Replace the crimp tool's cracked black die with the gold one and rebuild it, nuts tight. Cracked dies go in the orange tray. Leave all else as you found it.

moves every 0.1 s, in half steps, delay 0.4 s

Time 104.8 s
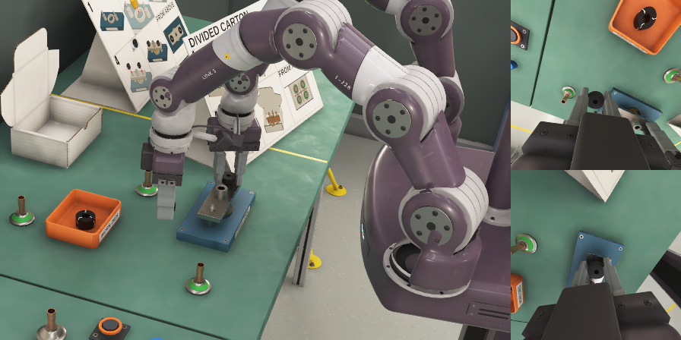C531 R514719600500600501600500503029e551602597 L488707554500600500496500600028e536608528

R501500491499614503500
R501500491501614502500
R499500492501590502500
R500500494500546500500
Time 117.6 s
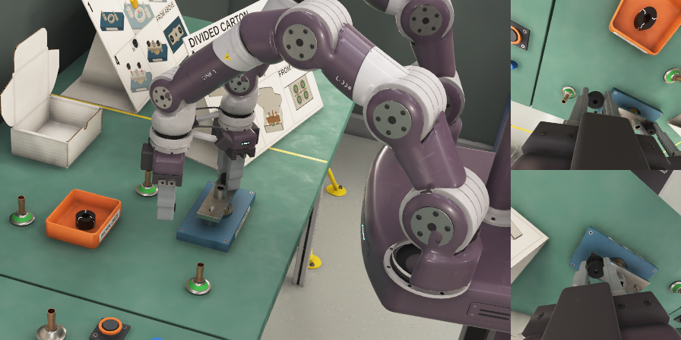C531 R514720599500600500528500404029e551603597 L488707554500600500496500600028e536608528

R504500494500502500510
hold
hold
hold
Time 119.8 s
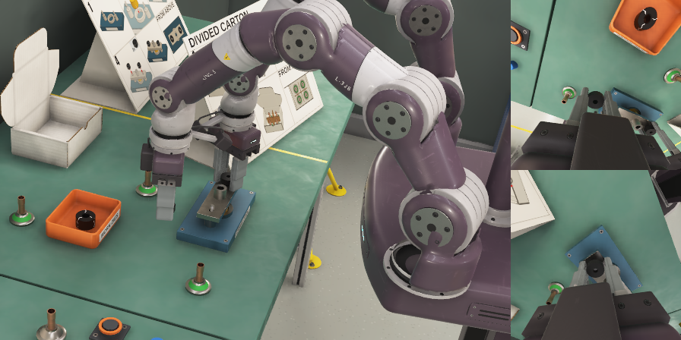C531 R514720599500600500576500434032e551603597 L488707554500600500496500600028e536608528

R502498499500504500500
R502498499500534500500
R502498499500572500500
R502498499500592500500
R502498499500590500500
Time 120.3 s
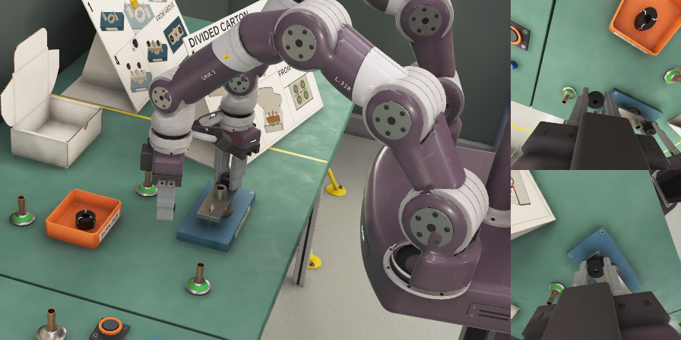C531 R514720599500600500576500435028e551603597 L488707554500600500496500600028e536608528

R502498499501558502500
hold
R500498500500506500500
hold
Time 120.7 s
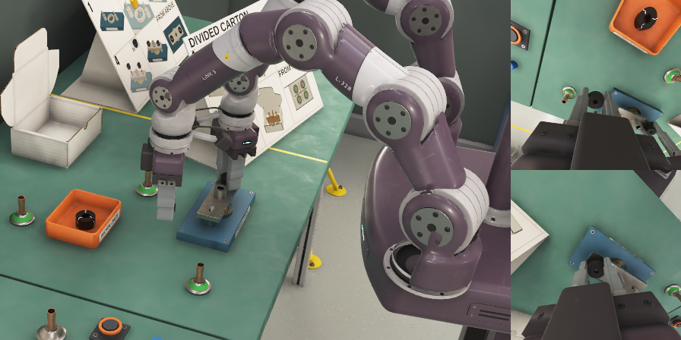C531 R514720599500600499536500407029e551603597 L488707554500600500496500600028e536608528

hold
R500498500500502500510
hold
hold
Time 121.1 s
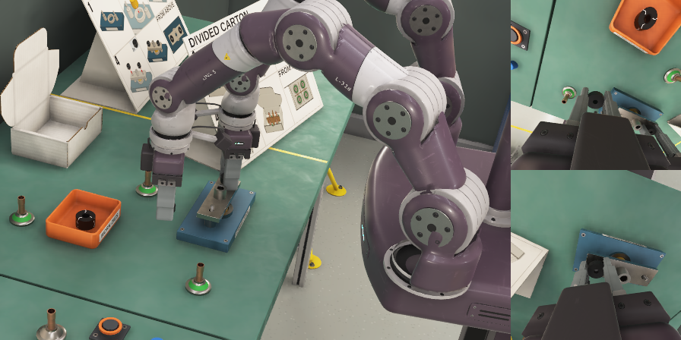C531 R514720599500600500519500402029e551603597 L488707554500600500496500600028e536608528

hold
R504496499500498500500
R504468499500476500500
R505436502500450500525 L504498501500496500500
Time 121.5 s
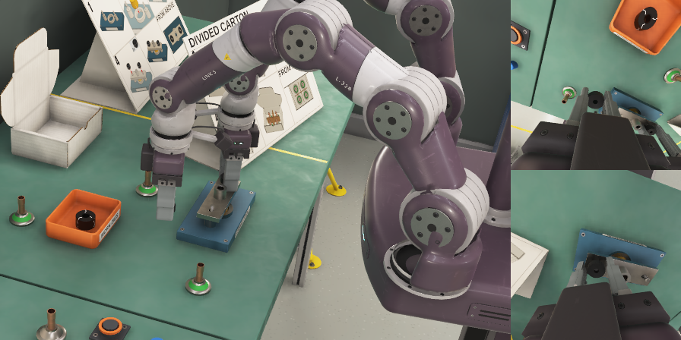C531 R514720599500600500519500402039e551603597 L488707554500600500496500600028e536608528

R516424515500436500500 L515498512500470500500
R528430530502434499500 L527498527501438502500
R542438546502434499500 L534500535501422502500
R553446560499434498500 L534500537500418500500
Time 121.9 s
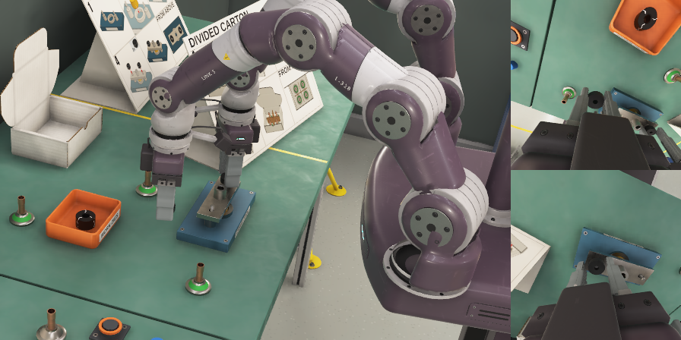C531 R514713599500600500535500406064e555599597 L488707554500600500495500600028e536608528

R560448566499434498500 L534500535500418500500
R558448566501434497500 L532500535501418502500
R560448566501436497500 L534500535501418502500
R558452562501438497500 L534500535502418499500
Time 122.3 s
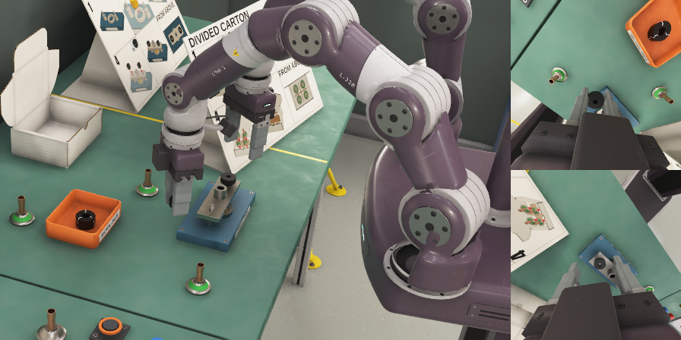C531 R522700609499600500575500433064e568590600 L494707560500600499446500584028e539607532

R540468541501458497500 L534500535502418499500
L533502533501418502500
R503496501 L527504528501418502500
L521508522500418500500
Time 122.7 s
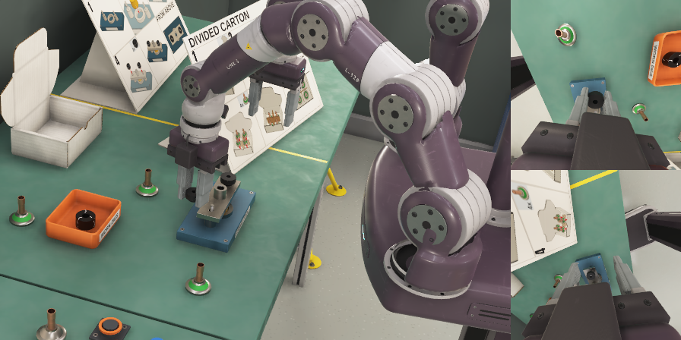C531 R534690623499600499597501474064e581584602 L501708568500600500408500539028e543607536

L518520515500418500500
L514532510501422502500
L508526506501448502500
L504510501
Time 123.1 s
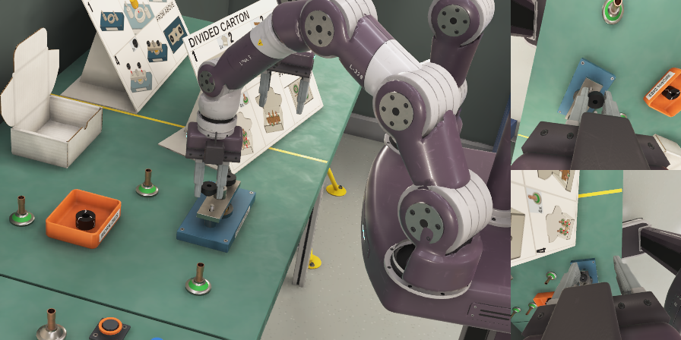C531 R536688625500600500598500481064e582584602 L506709575500600499402500479028e545608539

hold
L501498497502500499500
L501498497
hold
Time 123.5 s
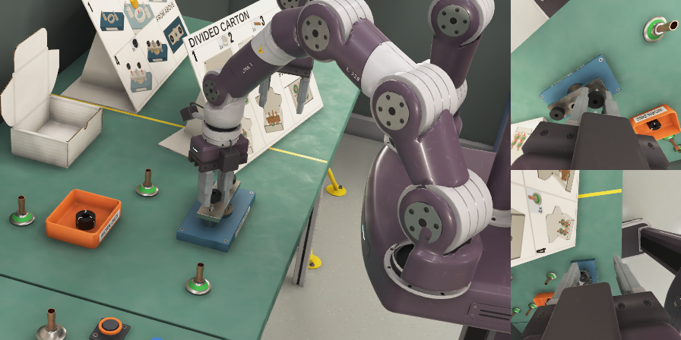C531 R536688625500600500598500481064e582584602 L508714576500600499417500444028e545610542

hold
hold
hold
R503498497
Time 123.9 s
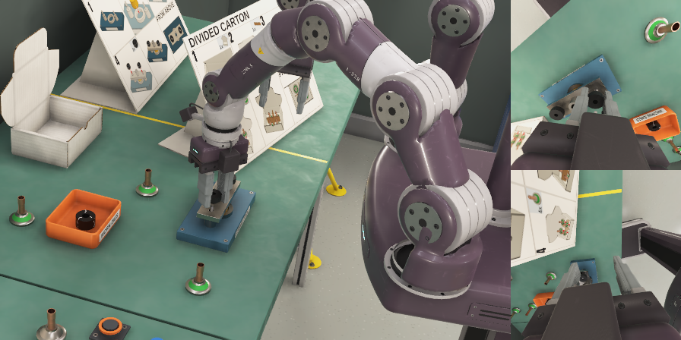C531 R536688625500600500598500481064e582584602 L508714576500600500417500444028e545610541

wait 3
L501502497
L501506496
L501508496
L501512497
L501514497
L503512497
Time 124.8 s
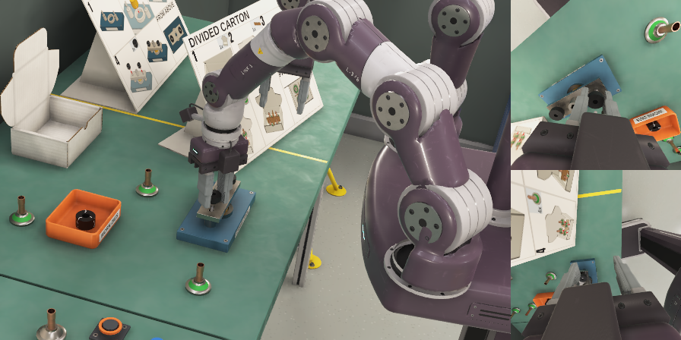C531 R536688625500600500598500481064e582584602 L508715576500600500417500444028e545611541

R502498499 L501508497
hold
hold
R501498497
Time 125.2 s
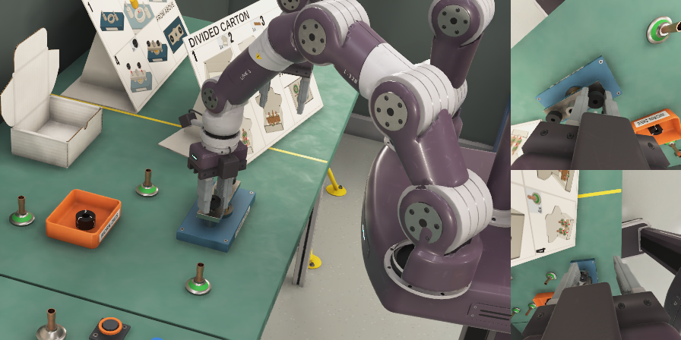C531 R536688625500600500598500481064e582584602 L508718576500600500417500444028e544612542

L500500500500506500500
L500500500500542500500
L500500500500582500500
L500500500500602500500
L502500499500608500500
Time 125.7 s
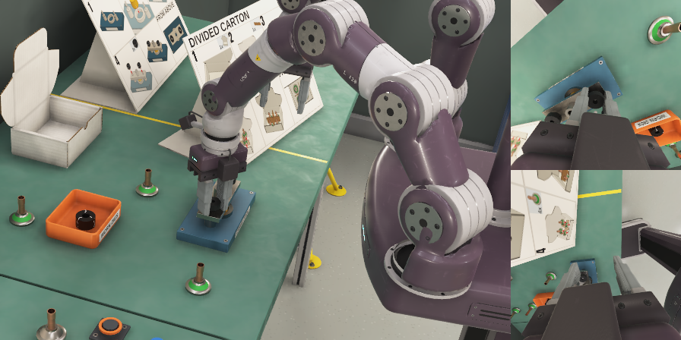C531 R536688625500600500598500481064e582584602 L508718576500600500417500445028e544612542

L502500499500608500500
L503500501499608498500
L503500501499608498500
L504500501501606497500
